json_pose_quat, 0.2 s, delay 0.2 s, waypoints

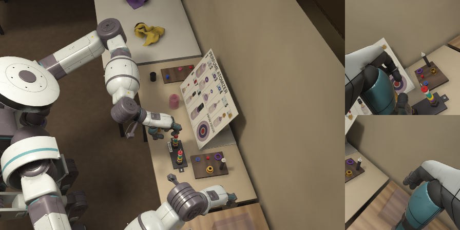R 619 -599 296, 0 0 -100, 100 0 0, 119, tips 21 -14 152, 30 130 154, 6 130 155. L 629 -218 198, 24 -9 -97, -94 24 -26, 16, tips 24 -33 134, 25 -84 135, 9 -54 93. Camera 306 -910 1409, 26 53 -81, 91 -41 3
{"right": {"position": [0.619, -0.599, 0.296], "rotation": [0.001, -0.707, -0.707, -0.001], "gripper": 0.119, "thumb": [0.021, -0.014, 0.152], "index": [0.030, 0.130, 0.154], "middle": [0.006, 0.130, 0.155]}, "left": {"position": [0.629, -0.218, 0.198], "rotation": [0.069, -0.607, 0.784, -0.112], "gripper": 0.016, "thumb": [0.024, -0.033, 0.134], "index": [0.025, -0.084, 0.135], "middle": [0.009, -0.054, 0.093]}}

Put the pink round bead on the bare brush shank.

{"right": {"position": [0.619, -0.598, 0.296], "rotation": [0.000, -0.707, -0.707, 0.000]}, "left": {"position": [0.634, -0.151, 0.214], "rotation": [0.056, -0.581, 0.806, -0.096], "gripper": 0.017, "thumb": [0.024, -0.032, 0.134], "index": [0.026, -0.083, 0.135]}}
